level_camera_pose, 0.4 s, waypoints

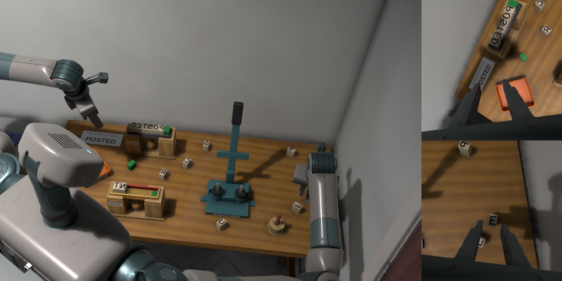R 381 1227 914, 11 94 32, 94 1 -34, 38. L -318 1083 1082, 12 94 32, 49 23 -84, 46. Base. Camera 1290, 4 73 68, 100 -5 0
R595807479511594532594501466038 L421771521512594532549523416046 B500500500

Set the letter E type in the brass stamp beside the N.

R597810480512594532594500466038
